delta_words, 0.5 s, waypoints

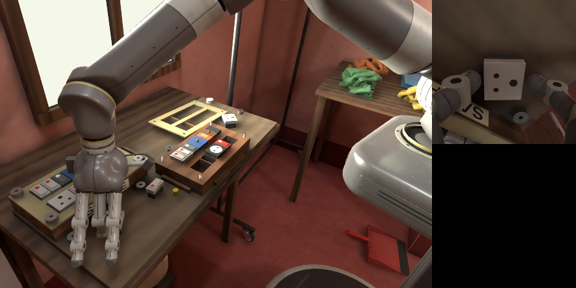R -200 509 438, 1 100 -9, 8 -9 -99, 53, tips 0 -39 176, 30 123 159, 0 37 178, -30 123 159. Camera 566, 4 57 82, 100 -7 0

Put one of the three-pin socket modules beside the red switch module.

R close 27t500518497i500497502m500475494r500497502
